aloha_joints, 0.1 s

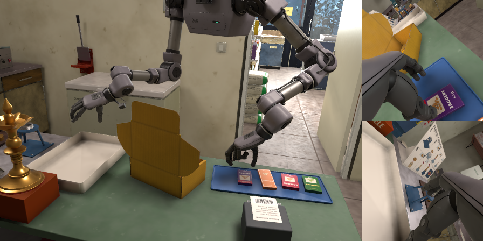R joints 6 -4 94 139 56 -164, 546 -252 146, 12 -47 -87, 95 -22 24, 96, tips 15 -12 123, 26 105 124, 5 106 125, -16 106 122, -40 102 103. L joints -35 42 110 69 -46 -58, 250 357 74, 0 -1 -100, -58 81 -1, 66, tips 15 -6 124, 24 -88 126, 5 -87 126, -11 -40 66, -27 -37 60. Torso joints 688. Base. Camera 1124 887 607, -67 -66 -35, -71 71 3
[-0.606, 0.729, 1.928, 1.197, -0.806, -1.017, 0.69, 0.015, -0.006, 0.124, 0.024, -0.088, 0.126, 0.005, -0.087, 0.126, -0.011, -0.040, 0.066, -0.027, -0.037, 0.060, 0.099, -0.066, 1.644, 2.419, 0.975, -2.870, 1.00, 0.015, -0.012, 0.123, 0.026, 0.105, 0.124, 0.005, 0.106, 0.125, -0.016, 0.106, 0.122, -0.040, 0.102, 0.103, 0.688, 0.000, 0.000, 0.000]

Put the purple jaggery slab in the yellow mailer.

[-0.604, 0.727, 1.929, 1.194, -0.809, -1.015, 0.73, 0.015, -0.004, 0.124, 0.024, -0.090, 0.125, 0.005, -0.089, 0.125, -0.012, -0.040, 0.066, -0.027, -0.037, 0.060, 0.099, -0.066, 1.644, 2.419, 0.975, -2.869, 1.00, 0.015, -0.012, 0.123, 0.026, 0.105, 0.124, 0.005, 0.106, 0.125, -0.016, 0.106, 0.122, -0.040, 0.102, 0.103, 0.688, 0.000, 0.000, 0.000]
